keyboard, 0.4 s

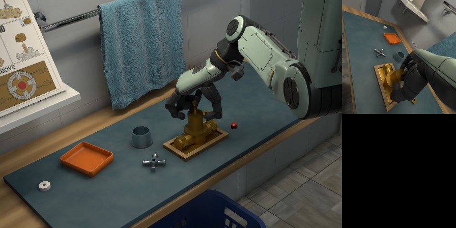R 22 729 1134, 1 100 -1, -99 1 16, 30, tips 22 22 129, 22 90 131, 8 52 89, -13 48 79. Camera 814, -3 53 85, 100 6 0

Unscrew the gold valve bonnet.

> d1 r1 s1 e27
